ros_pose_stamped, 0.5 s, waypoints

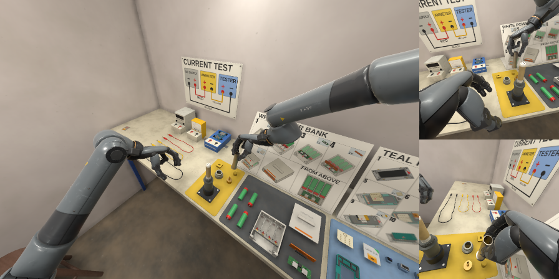R 583 -94 145, -18 38 -91, 90 44 1, 16, tips 17 28 124, 25 62 124, 6 59 125, -13 41 59. L 484 175 149, -20 -42 -89, -91 41 2, 60, tips 17 -8 124, 27 -85 125, 6 -85 125, -13 -40 66. Base. Head 3 38. Camera 137 4 574, 79 4 -61, 5 -100 0
right_pose: {position: {x: 0.5834, y: -0.0936, z: 0.1451}, orientation: {x: -0.515, y: -0.830, z: -0.118, w: 0.180}}
right_gripper: {position: 0.0157}
right_thumb: {thumb_x: 0.0172, thumb_y: 0.0281, thumb_z: 0.1237}
right_index: {index_x: 0.0249, index_y: 0.0619, index_z: 0.1245}
right_middle: {middle_x: 0.0056, middle_y: 0.0586, middle_z: 0.1247}
right_ring: {ring_x: -0.0133, ring_y: 0.0410, ring_z: 0.0591}
left_pose: {position: {x: 0.4841, y: 0.1752, z: 0.1493}, orientation: {x: 0.531, y: -0.813, z: 0.123, w: 0.205}}
left_gripper: {position: 0.0597}
left_thumb: {thumb_x: 0.0168, thumb_y: -0.0085, thumb_z: 0.1237}
left_index: {index_x: 0.0270, index_y: -0.0847, index_z: 0.1246}
left_middle: {middle_x: 0.0056, middle_y: -0.0846, middle_z: 0.1246}
left_ring: {ring_x: -0.0131, ring_y: -0.0402, ring_z: 0.0664}
base: {forward: 0.0000, left: 0.0000, turn_left: 0.000}
head: {pan: 0.055, tilt: 0.662}

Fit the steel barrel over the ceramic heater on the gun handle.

right_pose: {position: {x: 0.5331, y: -0.0309, z: 0.2306}, orientation: {x: -0.517, y: -0.831, z: -0.112, w: 0.169}}
right_gripper: {position: 0.0002}
right_thumb: {thumb_x: 0.0180, thumb_y: 0.0334, thumb_z: 0.1225}
right_index: {index_x: 0.0248, index_y: 0.0587, index_z: 0.1236}
right_middle: {middle_x: 0.0056, middle_y: 0.0557, middle_z: 0.1238}
right_ring: {ring_x: -0.0133, ring_y: 0.0417, ring_z: 0.0596}
left_pose: {position: {x: 0.4837, y: 0.1756, z: 0.1495}, orientation: {x: 0.531, y: -0.813, z: 0.123, w: 0.205}}
left_gripper: {position: 0.0596}
left_thumb: {thumb_x: 0.0169, thumb_y: -0.0083, thumb_z: 0.1236}
left_index: {index_x: 0.0271, index_y: -0.0848, index_z: 0.1246}
left_middle: {middle_x: 0.0056, middle_y: -0.0848, middle_z: 0.1246}
left_ring: {ring_x: -0.0130, ring_y: -0.0399, ring_z: 0.0669}
